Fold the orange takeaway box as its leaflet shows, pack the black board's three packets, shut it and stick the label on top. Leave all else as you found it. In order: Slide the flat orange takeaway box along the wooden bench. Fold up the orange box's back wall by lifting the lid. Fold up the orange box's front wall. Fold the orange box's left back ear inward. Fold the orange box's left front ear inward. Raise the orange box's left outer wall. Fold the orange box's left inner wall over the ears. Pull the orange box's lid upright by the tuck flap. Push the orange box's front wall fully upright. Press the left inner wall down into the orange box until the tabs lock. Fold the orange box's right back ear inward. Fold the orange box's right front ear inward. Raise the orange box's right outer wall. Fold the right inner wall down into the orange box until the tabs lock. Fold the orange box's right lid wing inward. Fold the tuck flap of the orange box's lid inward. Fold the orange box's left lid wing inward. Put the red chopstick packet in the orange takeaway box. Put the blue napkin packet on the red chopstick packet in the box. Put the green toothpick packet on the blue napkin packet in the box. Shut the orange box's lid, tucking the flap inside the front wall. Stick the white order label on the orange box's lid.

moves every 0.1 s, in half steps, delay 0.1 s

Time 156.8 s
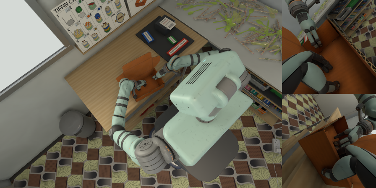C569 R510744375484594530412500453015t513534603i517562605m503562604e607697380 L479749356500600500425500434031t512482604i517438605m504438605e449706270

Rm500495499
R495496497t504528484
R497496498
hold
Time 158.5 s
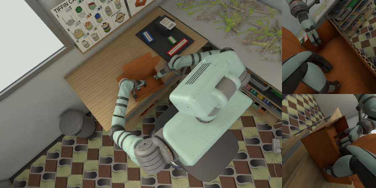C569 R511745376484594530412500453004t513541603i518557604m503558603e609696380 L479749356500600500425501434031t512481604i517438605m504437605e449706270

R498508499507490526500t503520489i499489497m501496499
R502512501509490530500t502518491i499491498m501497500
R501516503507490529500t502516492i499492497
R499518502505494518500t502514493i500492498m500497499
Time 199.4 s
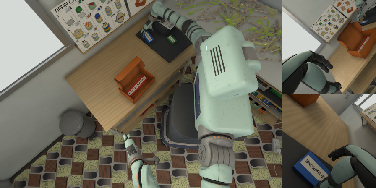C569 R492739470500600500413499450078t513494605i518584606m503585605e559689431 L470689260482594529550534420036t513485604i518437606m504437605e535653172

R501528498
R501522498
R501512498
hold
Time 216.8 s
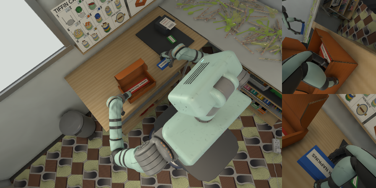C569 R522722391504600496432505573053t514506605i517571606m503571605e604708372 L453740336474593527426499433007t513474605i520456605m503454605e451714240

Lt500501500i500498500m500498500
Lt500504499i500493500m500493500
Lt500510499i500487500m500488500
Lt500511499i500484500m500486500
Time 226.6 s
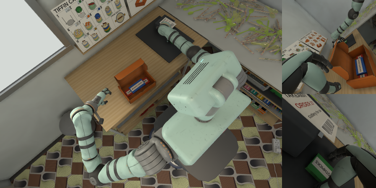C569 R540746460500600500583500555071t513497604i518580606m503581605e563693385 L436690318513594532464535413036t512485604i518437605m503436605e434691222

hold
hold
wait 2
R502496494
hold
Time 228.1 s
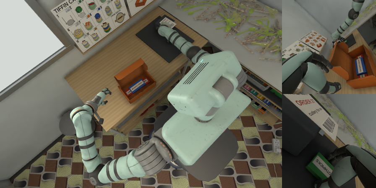C569 R541747459500600500583500555055t513506604i518574606m503573605e563694384 L436690318513594532464535413036t512485604i518437605m503436605e434691222

Rt500504500i500496500m500495500
Rt500504500i500496500m500495500
Rt500504500i500496500m500495500
Rt500504500i500496500m500495500
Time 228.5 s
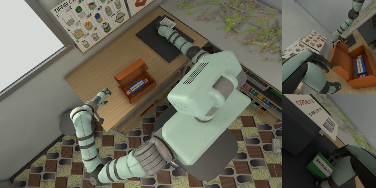C569 R541747459500600500583500555046t513510604i518570606m503568605e563694384 L436690318513594532464535413036t512485604i518437605m503436605e434691222

Rt500499500i500495500m501500500
Ri500495500
Rt500501500i500499500m500499500
Rt500507499i500498499m500497499
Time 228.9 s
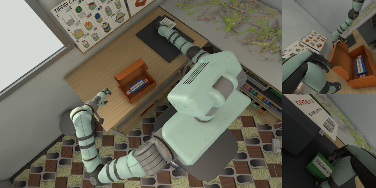C569 R541747459500600500583500555044t513510605i518565606m504566606e563694384 L436690318513594532464535413036t512485604i518437605m503436605e434691222

Rt500512499i499496499m500496499
Rt501513499i499494499m500496499
Rt501511499m500496499
Rt501511499i500493499m500495499
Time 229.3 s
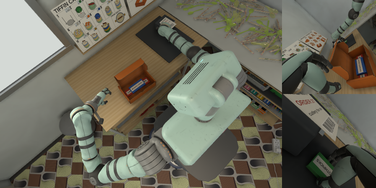C569 R541747459500600500583500555040t513513604i517565605m504565605e563694384 L436690318513594532464535413036t512485604i518437605m503436605e434691222

hold
hold
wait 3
R503490499
R503482499
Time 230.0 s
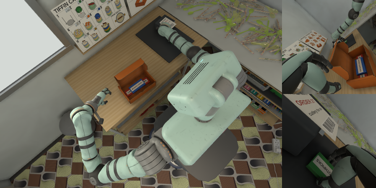C569 R541746459500600500583500555040t513512605i518565605m504565605e563694384 L436690318513594532464535413036t512485604i518437605m503436605e434691222

R498462484
R496432462
R492424435500498500500e510548463
R488438409500494500500
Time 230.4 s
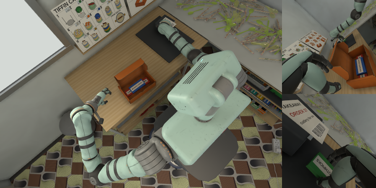C569 R540736454500600500583500555040t513512605i518565605m504565605e565698382 L436690318513594532464535413036t512485604i518437605m503436605e434691222

R484456396498480499500
R479472393497462498500
R473484394497450498500
R470492399496442499500e534542448
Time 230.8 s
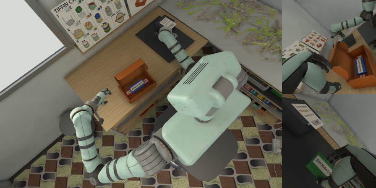C569 R535728432500600500569500572040t513512605i518565605m504565605e566712367 L436690318513594532464535414036t512485604i518437605m503436605e434691222

R469496405496436499500
R469496405496434499500
R469496405496436499500
R469496405496436499500t499511498e543512482
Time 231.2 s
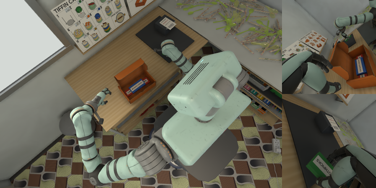C569 R528727411501600499528501596040t513512605i518565605m504565605e574720356 L436690318513594532464535414036t512485604i518437605m503436605e434691222

R469496405494434501500e545506493
R469496405494434501500e538502496
R467496404494436501500e529500502
R467496404494436501500e525496509
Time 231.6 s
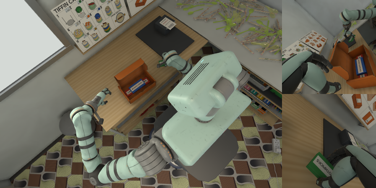C569 R520726390502600498479503598040t512512604i518565605m504565605e584722353 L436690318513594532464535414036t512485604i518437605m503436605e434691222

R458496403494440501500e503498507
R442496405494452501500e472500499
R428496413497468501500e442504486
R417498419t502511498e419502474
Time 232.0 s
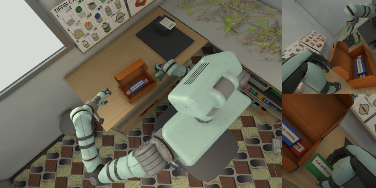C569 R511725372503600496445505584040t512512604i518565605m504565605e584722354 L436690318513594532464535413036t512485604i518437605m503436605e434691222

R407498430e408496473
R400498442499498502500
R398506459502498504500
R395516482505500508500
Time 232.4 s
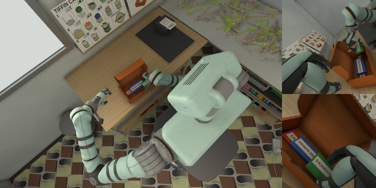C569 R487726356504600497440505580040t513512604i518565605m504565605e564721348 L436690317513594532464535413036t512485604i518437605m503436605e434691222

R421518496505500508500e452464538
R466508501
hold
R504496501501500503500
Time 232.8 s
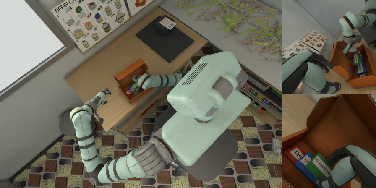C569 R473729355501600500440501580040t513512604i518565605m504565605e554715353 L436690318513594532464535413036t512485604i518437605m503436605e434691222

hold
hold
hold
hold
R502498501
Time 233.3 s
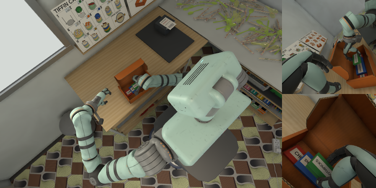C569 R473729355500600500440500580040t513512604i518565605m504565605e554715354 L436690318513594532464535414036t512485604i518437605m503436605e434691222

R502498501
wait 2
R496514509
R489530517
R489538517
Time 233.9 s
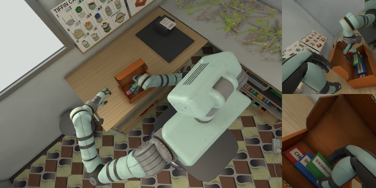C569 R472731356500600500440500580040t513512604i518565605m504565605e554715355 L436690317513594532464535414036t512485604i518437605m503436605e434691222

R495540511
R498534506
R502526501
R503514499
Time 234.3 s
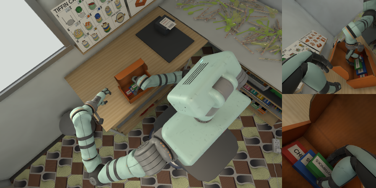C569 R471739359500600500440500580040t513512604i518565605m504565605e555714358 L436690318513594532464535414036t512485604i518437605m503436605e434691222

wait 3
Rt500506500i500497500m500498500
Rt500501500i500500501m500500501
Rt500499500i500501500m500501500
Rt500499500i500501500m500502500
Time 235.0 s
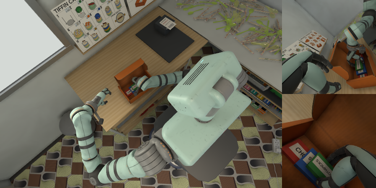C569 R470742359500600500440500580041t513512604i518566605m504565605e556714358 L436690318513594532464535414036t512485604i518437605m503436605e434691222

Rt500498500i500502499m500502499
Rt500497500i500503500m500503500
Rt500493500i500507500m500507500
Rt500494500
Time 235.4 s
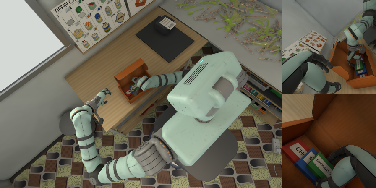C569 R470742359500600500440500580047t513509604i518569605m504568605e556714358 L436690318513594532464535414036t512485604i518437605m503436605e434691222

Rt500496500
Rt500499500m500502500
Ri500501500
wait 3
R503486499
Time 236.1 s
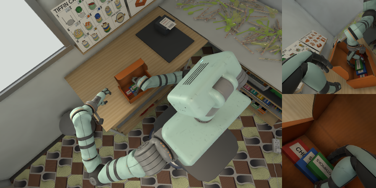C569 R470742359500600500440500580058t513504604i518574605m504574605e556714358 L436690318513594532464535414036t512485604i518437605m503436605e434691222

R503468499e492494505
R513446494e492496502
R531420485498500499500e494496501
R560426482495500497500e513498513
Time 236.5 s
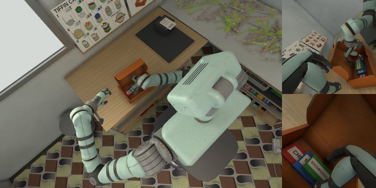C569 R472733357500600500440500580058t513504604i518574605m504574605e555713358 L436690318513594532464535414036t512485604i518437605m503436605e434691222

R593458486494500494500e547514509
R611484506496500495500e575528499
R610496533498500496500e592522510
R605500554499498497500e600506530
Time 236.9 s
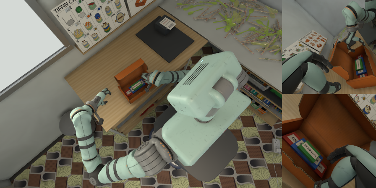C569 R492725357502600496440504580058t513504604i518574605m504574605e565716359 L436690317513594532464535414036t512485604i518437605m503436605e434691222

R600498566501496496500e606486546
R591494569504484491500
R582486568510466485500
R572480561513452480500
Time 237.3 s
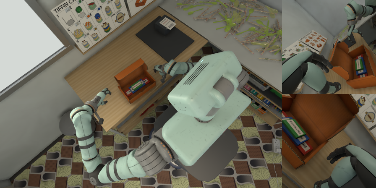C569 R513725371507600499432505573058t513504604i518574605m504574605e589714368 L436690318513594532464535414036t512485604i518437605m503436605e434691222

R557478552515444477500
R547478545516442475500
R545478541516442475500
R545478541516442475500e547450519
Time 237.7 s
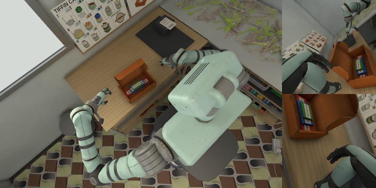C569 R525721382520597514411511545058t513504604i518574605m504574605e606699380 L436690318513594532464535414036t512485604i518437605m503436605e434691222

R546478542515442477500e544454512
R548478541515442477500e544454510
R548478541518442476500e542456506
R546478542518442476500e540456500
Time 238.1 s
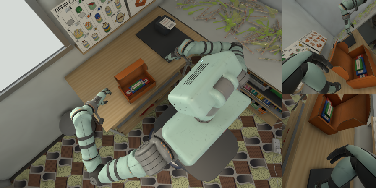C569 R537715393525588539404528499058t513504604i518574605m504574605e617688383 L436690318513594532464535414036t512485604i518437605m503436605e434691222

R548480541516442475500e538458496
R548478541516442475500e542450498
R549478542516442475500
R548478543516442475500
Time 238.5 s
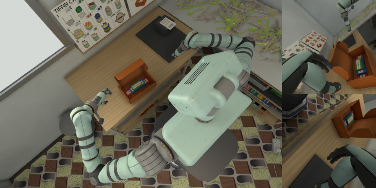C569 R546711402520579558417545467058t513504604i518574605m504574605e626678382 L436690318513594532464535414036t512485604i518437605m503436605e434691222

R548478543517442478500
R549478542517442478500e530476484
R551478543518442476500e525484483
R551478543516442475500e523488484
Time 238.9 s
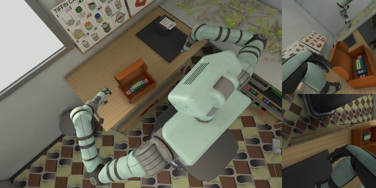C569 R556707412503569572447563442058t513504604i518574605m504574605e634670379 L436690318513594532464535414036t512485604i518437605m503436605e434691222

R551478543516442475500
R550478544519442474500
R550478544519442474500
R550478544518442476500
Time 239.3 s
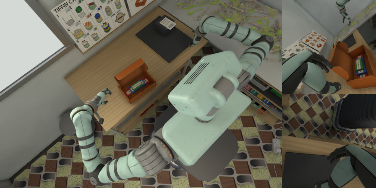C569 R568701423478560577494578437058t513504604i518574605m504574605e639668374 L436690318513594532464535414036t512485604i518437605m503436605e434691222

R550478544518442476500e511518483
R539482535513456480500e504516491
R519490515507480490500
hold
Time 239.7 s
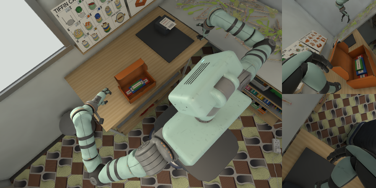C569 R576698431460558571526582449058t513504604i518574605m504574605e642670371 L437690318513594532464535414036t512485604i518437605m503436605e434691222

hold
hold
hold
hold
R499496497
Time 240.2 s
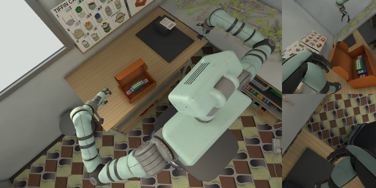C569 R576698432459557571528582450058t513504604i518574605m504574605e642670371 L436690318513594532464535413036t512485604i518437605m503436605e434691222

hold
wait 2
B501496504
B503485515
B505471530
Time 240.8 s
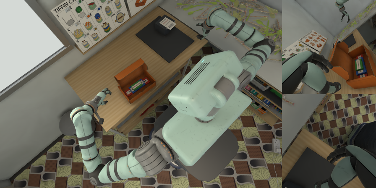C569 R576697432459557571528582450058t513504604i518574605m504574605e642670372 L436690318513594532464535413036t512485604i518437605m503436605e435691222

B508458543
R511506509 B510449551
B511446554
B510449552
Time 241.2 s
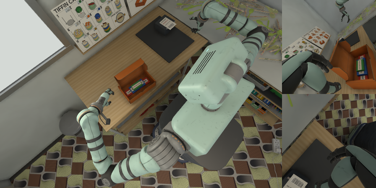C569 R566697448451557565534582454058t513504604i518574605m504574605e639671396 L442690317509594533475535410036t512485604i518437605m503436605e452691223

B508457544
B506470532
B503484517
hold
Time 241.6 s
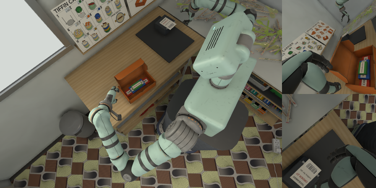C569 R554698466442558558540582459058t513504604i518574605m504574605e633670423 L449689320504594534487534407036t512485604i518437605m503436605e471691226

hold
hold
hold
hold
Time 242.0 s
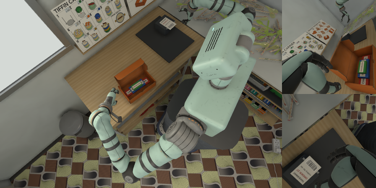C569 R553697465442557558541582460058t513504604i518574605m504574605e632670425 L449690318504594535488535407036t512485604i518437605m503436605e472691226

hold
hold
hold
hold
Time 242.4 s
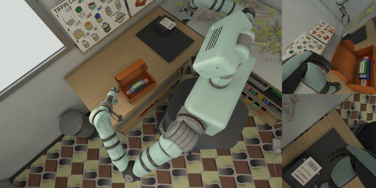C569 R553698466442557558541582459058t513504604i518574605m504574605e632670425 L449690319504594534488534407036t512485604i518437605m503436605e472691226

L502496501498498499500t500501500i499499500
L500492522485484486500t500503500i499497500m500497500
L499488542473470473500
L499486549468466469500
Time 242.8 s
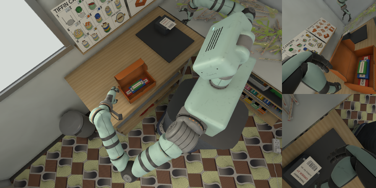C569 R553697465442557558541582460058t513504604i518574605m504574605e632670425 L449690319505595532491533406037t512485604i518436605m503436605e469688227

L499484549468464469500
L500484548468462469500e450442563
L500486548466464468500e457448570
L500486548469464468500e462448573
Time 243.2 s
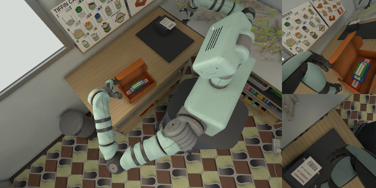C569 R553698466442557558541582459058t513504604i518574605m504574605e632670425 L449687331525596509525502403042t512488604i517434605m503433605e457673238

L500486550468464469500e470450576
L505490558468464469500
L511494567471466471500
L523506575478474479500
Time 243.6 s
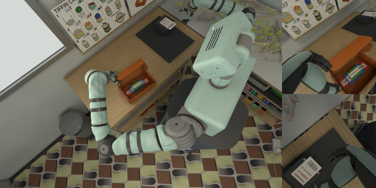C569 R553697466442557558541582459058t513504604i518574605m504574605e633670425 L450685343548587494547469417042t512488604i517434605m503433605e450662256

L531512580487484487500
L539518580496492495500
L540520571500498500500
L526512541
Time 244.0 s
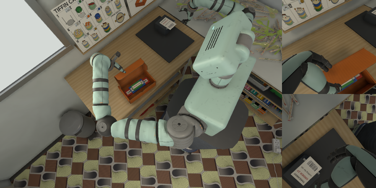C569 R553698466442557558541582459058t513504604i518574605m504574605e633670425 L457687361559580491553453429042t512488604i517434605m503433605e450659276

L510502511
hold
hold
hold
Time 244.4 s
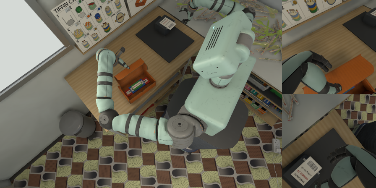C569 R553698466442557558541582459058t513504604i518574605m504574605e633670425 L460689367559580491553453429042t512488604i517434605m503433605e451660281

hold
L501496496
hold
hold
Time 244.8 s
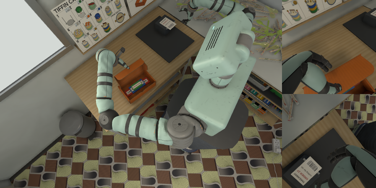C569 R553698466442557558541582459058t513504604i518574605m504574605e633670425 L460689367559580491553454429042t512488604i517434605m503433605e451660280

hold
R498516499t500506500i500495500m500495500 L501514496
R496536502 L501530496
R496542502i500495500m500495500 L502536497e504532498
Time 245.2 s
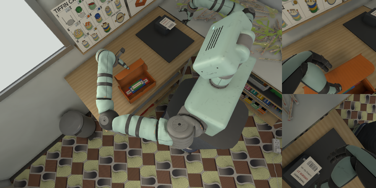C569 R553699466442557558541582459056t513505604i518573605m504573605e632671424 L460691366559580491553454429042t512488604i517434605m503433605e451661280

R496542502t500505500m500499500 L502536494502498501500e505534496
R496542502t500501500m500499500 L503538492503498502500
R494540501 L505546489506500506500m500492503
R493542503 L505552484509500508500m499484506
